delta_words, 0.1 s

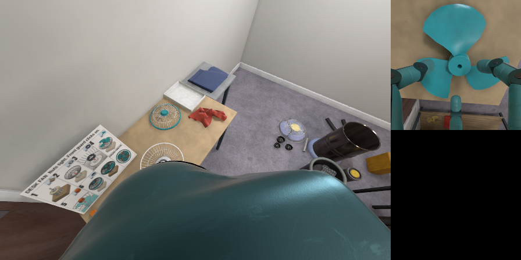R -382 848 -74, 0 100 0, 50 0 -87, 71, tips 0 -44 152, 38 22 152, -38 22 152. Base. Camera 920, 0 87 49, 100 0 0

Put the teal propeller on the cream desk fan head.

R right 2 down 8 near 1 ccw 2 tipright 1 close 5t500505500i496498500m504498500 B500500500
